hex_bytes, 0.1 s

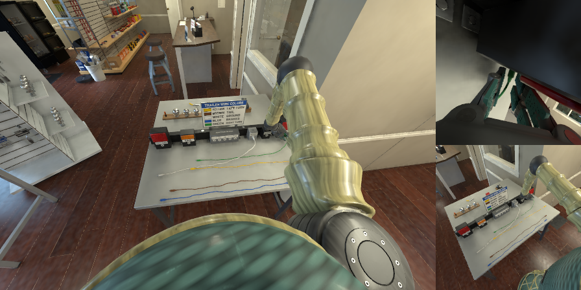R 514 795 815, 70 69 16, 69 -72 9, 22. Base. Camera 842, 0 74 68, 100 0 0

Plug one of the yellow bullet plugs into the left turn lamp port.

7E57FC75A800800800CD0800800800
